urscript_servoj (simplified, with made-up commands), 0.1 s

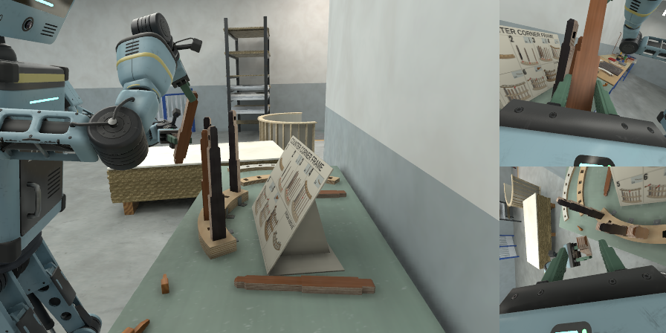R joints 90 9 -43 98 -112 92 69, 479 57 431, 36 62 -70, 23 -78 -58, 56. L joints 36 61 -34 112 -34 36 -77, 445 181 261, 32 -95 -1, -95 -32 7, 39. Torso joints 505. Base. Camera 488 -927 471, 16 95 -27, 98 -17 -2
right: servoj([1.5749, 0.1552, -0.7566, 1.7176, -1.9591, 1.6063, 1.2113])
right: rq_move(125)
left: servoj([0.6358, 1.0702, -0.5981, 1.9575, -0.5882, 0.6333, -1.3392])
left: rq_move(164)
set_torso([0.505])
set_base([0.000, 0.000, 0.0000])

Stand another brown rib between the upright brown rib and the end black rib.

right: servoj([1.5517, 0.1368, -0.7858, 1.6963, -1.9923, 1.5703, 1.1996])
left: servoj([0.6342, 1.0694, -0.5964, 1.9578, -0.5865, 0.6333, -1.3412])
left: rq_move(187)
